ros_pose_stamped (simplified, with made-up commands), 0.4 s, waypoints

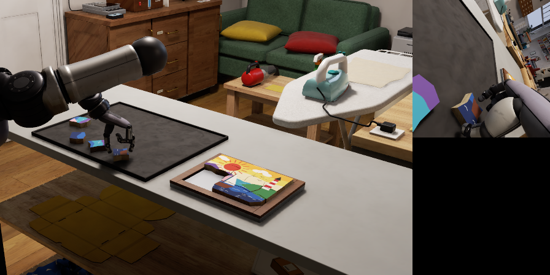R 381 -223 874, -17 -10 -98, 50 -87 0, 30, tips 13 10 104, 13 68 105, 6 37 62, -9 34 55. Base. Camera -913 -849 1522, 88 26 -39, 29 -96 3
pose: {position: {x: 0.3808, y: -0.2234, z: 0.8737}, orientation: {x: 0.961, y: 0.258, z: -0.098, w: 0.027}}
gripper: {position: 0.0298}
thumb: {thumb_x: 0.0130, thumb_y: 0.0101, thumb_z: 0.1042}
index: {index_x: 0.0131, index_y: 0.0681, index_z: 0.1054}
middle: {middle_x: 0.0055, middle_y: 0.0370, middle_z: 0.0620}
ring: {ring_x: -0.0086, ring_y: 0.0335, ring_z: 0.0552}
base: {forward: 0.0000, left: 0.0000, turn_left: 0.000}

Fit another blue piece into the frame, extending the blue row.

pose: {position: {x: 0.3806, y: -0.2236, z: 0.8650}, orientation: {x: 0.961, y: 0.258, z: -0.098, w: 0.027}}
gripper: {position: 0.0190}
thumb: {thumb_x: 0.0131, thumb_y: 0.0171, thumb_z: 0.1043}
index: {index_x: 0.0130, index_y: 0.0593, index_z: 0.1054}
middle: {middle_x: 0.0055, middle_y: 0.0370, middle_z: 0.0621}
ring: {ring_x: -0.0086, ring_y: 0.0334, ring_z: 0.0547}
base: {forward: -0.0001, left: 0.0002, turn_left: 0.000}
